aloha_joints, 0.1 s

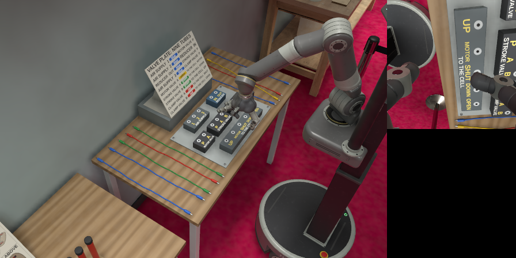R joints -62 20 -31 120 -4 52 15, 430 229 1063, -1 -8 -100, 100 -8 0, 65, tips 0 -55 176, 30 124 158, 0 33 162, -30 124 158. Torso joints 864. Base. Camera -118 1347 2344, 41 -54 -74, -79 -61 0
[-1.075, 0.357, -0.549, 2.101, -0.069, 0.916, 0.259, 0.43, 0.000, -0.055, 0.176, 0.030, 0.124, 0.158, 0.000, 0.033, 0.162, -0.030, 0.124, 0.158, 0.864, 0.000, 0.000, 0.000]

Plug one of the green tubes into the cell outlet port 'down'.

[-1.137, 0.429, -0.570, 2.052, -0.009, 0.940, 0.507, 0.31, 0.000, -0.044, 0.169, 0.030, 0.125, 0.157, 0.000, 0.024, 0.160, -0.030, 0.125, 0.157, 0.864, 0.000, 0.000, 0.000]
